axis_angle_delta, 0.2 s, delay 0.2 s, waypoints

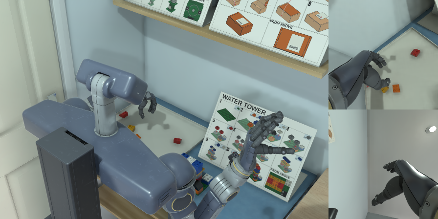R 297 -420 527, 53 -74 41, -13 41 90, 96, tips 15 -12 123, 21 106 124, 4 106 125, -13 107 122, -28 104 102. L 521 289 139, -1 0 -100, -100 -2 1, 40, tips 15 -19 124, 24 -75 125, 6 -75 125, -10 -40 66, -22 -39 59. Base. Camera -583 -745 1229, 62 53 -58, 65 -76 1

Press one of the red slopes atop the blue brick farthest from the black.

right position: -0.2 0.3 0.2; rotation: 0.30 0.93 -0.20 0.2; thumb: 0.0 0.0 0.0; index: 0.0 0.0 0.0; ring: 0.0 0.0 0.0
left position: 2.1 10.0 -2.2; rotation: -0.37 -0.72 0.58 0.4; thumb: -0.1 -0.1 0.0; index: 0.0 0.1 0.0; middle: 0.0 0.0 0.0; ring: 0.0 0.0 0.0; little: 0.0 0.0 0.0
